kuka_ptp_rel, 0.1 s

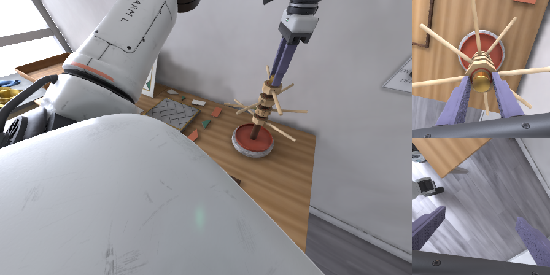R joints 95 42 -72 95 96 -111 -13, 470 -215 290, 0 0 -100, 93 -37 0, 128. L joints 124 27 -128 54 -54 92 152, 581 290 331, 0 0 -100, 71 70 0, 40. Torso joints 390. Base. Head 53 49. Camera 117 62 557, 40 53 -75, 80 -61 0

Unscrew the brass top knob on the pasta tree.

L: PTP_REL {A1 -0.66, A2 0.42, A3 1.72, A4 -0.02, A5 -1.39, A6 0.63, A7 -10.98}
